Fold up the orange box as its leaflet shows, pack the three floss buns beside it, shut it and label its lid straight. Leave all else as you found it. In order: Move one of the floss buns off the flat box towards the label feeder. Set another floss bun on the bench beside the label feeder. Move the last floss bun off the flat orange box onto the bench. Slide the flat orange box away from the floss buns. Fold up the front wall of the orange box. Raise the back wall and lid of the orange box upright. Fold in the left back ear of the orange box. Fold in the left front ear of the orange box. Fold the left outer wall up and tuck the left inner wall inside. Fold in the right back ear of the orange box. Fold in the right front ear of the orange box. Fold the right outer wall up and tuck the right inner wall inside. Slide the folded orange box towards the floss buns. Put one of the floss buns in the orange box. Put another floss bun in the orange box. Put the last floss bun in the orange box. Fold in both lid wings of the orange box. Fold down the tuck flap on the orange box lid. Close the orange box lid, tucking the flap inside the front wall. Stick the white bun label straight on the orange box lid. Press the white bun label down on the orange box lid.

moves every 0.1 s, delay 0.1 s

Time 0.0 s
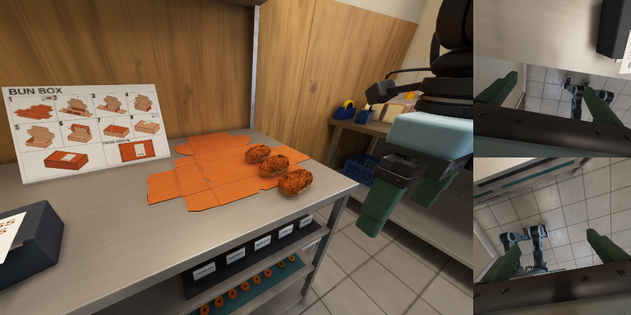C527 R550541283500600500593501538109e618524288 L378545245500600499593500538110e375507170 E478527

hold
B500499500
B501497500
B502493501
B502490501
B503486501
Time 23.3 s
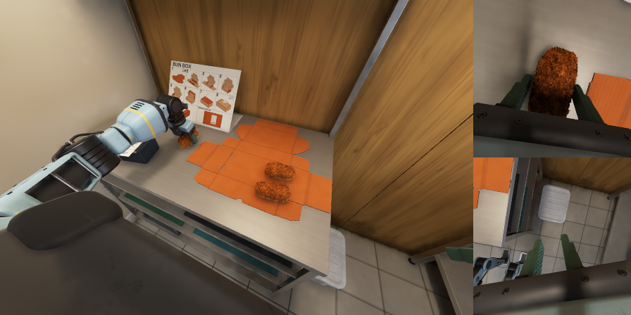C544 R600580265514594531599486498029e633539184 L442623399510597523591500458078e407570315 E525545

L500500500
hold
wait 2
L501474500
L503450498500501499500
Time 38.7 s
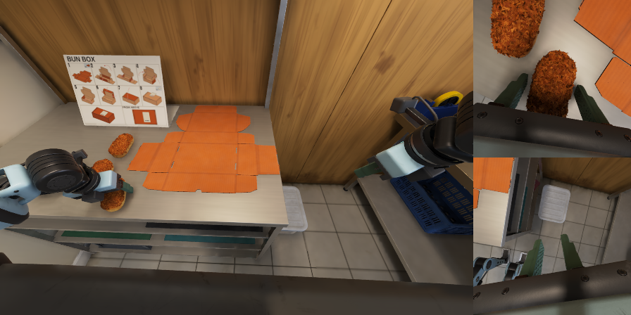C549 R574578305500594534591486539029e638537244 L396620306492597525596500530078e354557232 E501550

hold
hold
hold
hold
R484508519500503501496 L500473501
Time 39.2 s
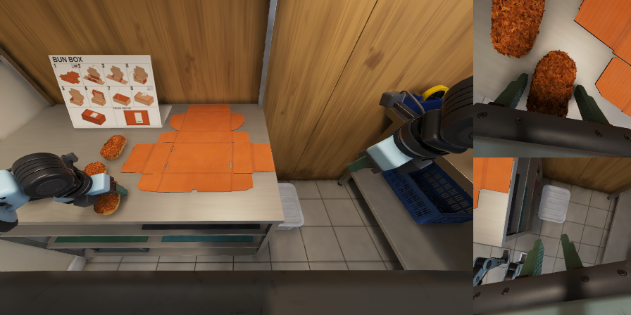C549 R573578306500594534591486540029e638537246 L395620305492597525595500531078e354557230 E500550

R468517539500507502491 L501449504500500500490e498484503
R460521548500508503500 L503453519500502500500
R460521548500508503496 L506473536501505500477
R461521546500508503500e464506544 L508491553501507500500
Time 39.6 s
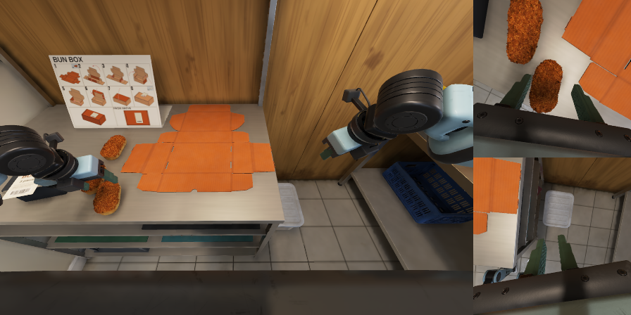C549 R559585324500594534595489530016e625539267 L397603313492596526596500527054e355557237 E500550

R461520546501508503496e460506541 L510502564502508500480
R461520548501508503500e457509538 L511508568502509500500
R461521548500508503496e454511535 L511509569503509501480
R461520547500508503500e451511531 L511507570503509501500
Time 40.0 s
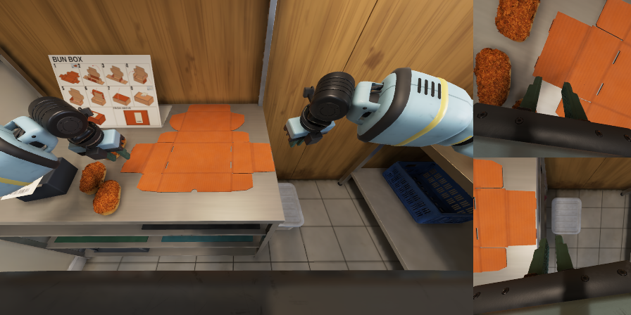C549 R540595347501594533598493517007e607542284 L402605345496596529599500513017e368568258 E500550

R461520546501508503500e449512527 L511508568503509501480
R462520546501508503500e447512523 L510510565504509501500
R463521545501507503492e445513519 L509514558504508501500
R466520541501507503500e445513514 L505522539503505501500
